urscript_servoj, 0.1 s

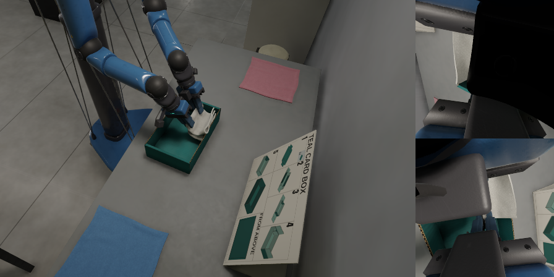R joints 15 -9 104 19 -73 -105, 472 -245 88, 45 21 -87, 89 -8 44, 9. L joints -49 18 72 -16 -69 -44, 480 -163 85, 44 -11 -89, -89 8 -44, 9. Torso joints 789. Base. Camera 722 -900 934, -15 58 -80, 94 33 6
servoj([0.2531, -0.1484, 1.8152, 0.3334, -1.2714, -1.8310]) # right
rq_move(230) # right
servoj([-0.8620, 0.3188, 1.2575, -0.2827, -1.2021, -0.7652]) # left
rq_move(230) # left
set_torso([0.789])
set_base([0.000, 0.000, 0.0000])

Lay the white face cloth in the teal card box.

servoj([0.2593, -0.1755, 1.8455, 0.3258, -1.3017, -1.8278]) # right
rq_move(240) # right
servoj([-0.8753, 0.2951, 1.2968, -0.2632, -1.2375, -0.7607]) # left
rq_move(242) # left
set_base([0.000, 0.000, 0.0001])
